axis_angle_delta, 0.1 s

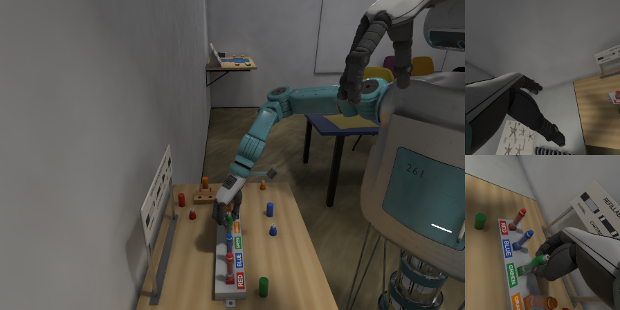R 475 -350 920, -1 0 -100, 99 17 -1, 17, tips 15 31 124, 23 63 125, 7 63 125. L 472 27 1383, 0 0 -100, -100 0 0, 96, tips 15 12 123, 21 -106 124, 4 -106 125. Base. Camera 834 252 1465, -48 -77 -43, -85 53 -1

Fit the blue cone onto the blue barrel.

right position: 0.1 0.0 0.0; rotation: 0.00 -0.01 -1.00 24.1; gripper: 0.2; thumb: 0.1 1.3 -0.4; index: -0.1 -0.6 -0.2; middle: 0.0 -0.7 -0.3
left position: 0.0 0.0 0.0
base: 0.0 0.0 0.0
